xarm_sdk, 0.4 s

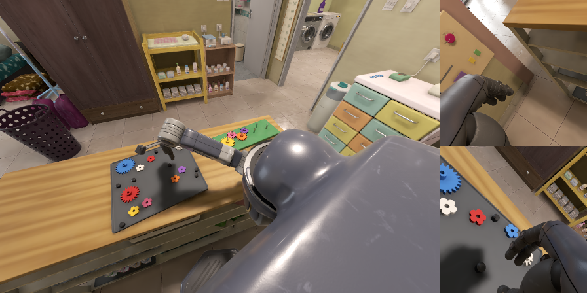R 523 -230 910, 0 0 -100, 97 -23 0, 34, tips 15 22 125, 24 71 125, 6 71 126, -10 41 66, -21 39 59. L 331 410 875, 0 0 -100, -87 -50 0, 96, tips 15 12 123, 21 -106 124, 4 -106 125, -13 -107 122, -28 -104 102. Base. Head -50 48. Camera 84 -60 1420, 43 -51 -74, -76 -65 0
right.set_servo_cartesian([523.4, -230.2, 910.3, 179.9, 0.2, 76.8])
right.set_gripper_position(299)
right.move_thumb(14.7, 22.3, 124.5)
right.move_index(23.9, 70.9, 125.2)
right.move_middle(5.9, 71.3, 125.6)
right.move_ring(-9.9, 40.7, 65.7)
right.move_little(-21.0, 39.0, 59.2)
left.set_servo_cartesian([331.4, 410.2, 875.3, 180.0, 0.3, -59.9])
left.set_gripper_position(850)
left.move_thumb(15.1, 12.0, 123.1)
left.move_index(21.1, -105.7, 124.2)
left.move_middle(4.0, -106.2, 125.3)
left.move_ring(-12.5, -106.9, 121.5)
left.move_little(-28.1, -104.4, 102.2)
base.move(0.0, 0.0, 0.0)
head.move(-49.6, 47.8)

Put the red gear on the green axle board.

right.set_servo_cartesian([538.6, -132.3, 910.1, 179.8, 0.1, 83.4])
right.move_thumb(14.9, 22.2, 124.5)
right.move_index(23.9, 71.1, 125.9)
right.move_middle(5.8, 71.3, 125.6)
right.move_ring(-9.9, 40.6, 65.0)
right.move_little(-20.6, 39.1, 59.2)
left.set_servo_cartesian([331.4, 410.3, 875.1, 180.0, 0.3, -59.9])
base.move(0.0, 0.1, 0.0)
